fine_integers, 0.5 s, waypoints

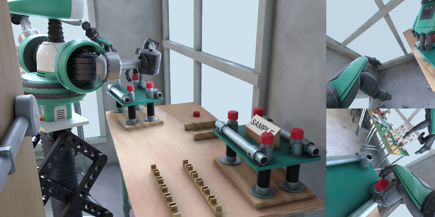R 491 114 185, -2 -1 -100, -32 95 -1, 56, tips 15 14 124, 23 84 125, 6 85 125, -10 40 62, -22 40 56. L 464 350 282, 0 1 -100, -99 16 0, 87, tips 15 4 124, 24 -98 125, 6 -98 125, -10 -41 66, -21 -39 59. Base. Camera -485 -1239 566, 62 72 -32, 75 -66 -3
49121,11442,18480,5054,-30810,143,5567,1548,1400,12392,2307,8430,12473,636,8503,12468,-974,4031,6152,-2151,3957,5636,46368,34976,28220,-20340,23877,73,8735,1498,426,12401,2370,-9780,12529,601,-9838,12541,-987,-4072,6570,-2108,-3907,5935,0,0,0

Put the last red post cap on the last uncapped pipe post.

50343,9334,24260,3894,-30994,136,5220,1543,1296,12486,2405,8017,12537,640,8003,12486,-974,4023,6542,-2120,3951,5849,46311,34931,28233,-20335,23873,74,8798,1469,527,12464,2374,-9811,12524,646,-9878,12544,-990,-4071,6572,-2158,-3909,5954,-12,3,1
